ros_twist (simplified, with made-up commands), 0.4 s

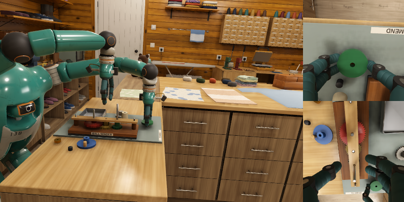R 519 89 1039, 0 0 -100, -34 94 0, 43, tips 0 -31 146, 12 29 147, -12 30 147. L 653 232 915, 1 0 -100, 33 -94 0, 46, tips 0 32 145, 12 -31 146, -12 -31 146. Base. Camera 998 -664 1298, -33 90 -28, 93 36 6

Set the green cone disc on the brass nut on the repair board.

right_twist: {linear: {x: 0.002, y: 0.000, z: 0.000}, angular: {x: 0.00, y: 0.00, z: 0.00}}
right_gripper: {position: 0.043}
right_thumb: {thumb_x: 0.000, thumb_y: 0.000, thumb_z: 0.000}
right_index: {index_x: 0.000, index_y: 0.000, index_z: 0.000}
right_middle: {middle_x: 0.000, middle_y: 0.000, middle_z: 0.000}
left_twist: {linear: {x: 0.000, y: 0.000, z: -0.007}, angular: {x: 0.00, y: 0.00, z: 0.00}}
left_gripper: {position: 0.031}
left_thumb: {thumb_x: 0.000, thumb_y: 0.000, thumb_z: 0.000}
left_index: {index_x: 0.000, index_y: 0.000, index_z: 0.000}
left_middle: {middle_x: 0.000, middle_y: 0.000, middle_z: 0.000}
cmd_vel: {linear: {x: 0.000, y: 0.000}, angular: {z: 0.000}}
